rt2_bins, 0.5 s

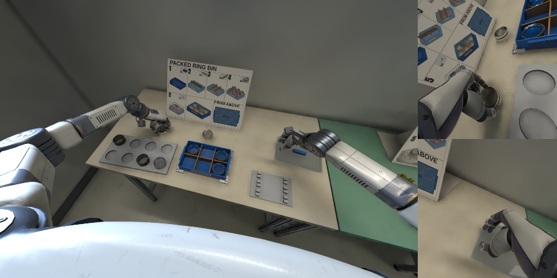R 572 -256 68, 4 25 -97, 98 -18 0, 29, tips 15 25 125, 23 69 126, 6 69 125, -10 40 66, -21 39 59. L 599 333 29, -4 6 -100, -63 77 7, 32, tips 15 -14 124, 15 -78 125, 6 -43 68, -10 -41 59, -21 -40 54. Base. Head 9 54. Camera 122 11 672, 58 9 -81, 16 -99 0

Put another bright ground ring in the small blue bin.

0 128 128 128 128 128 128 176 128 128 128 128 128 128 128 128 128 128 128 128 128 128 128 119 118 169 128 128 128 210 128 128 128 128 128 128 128 127 125 128 128 127 128 127 127 128 128 128 128 128
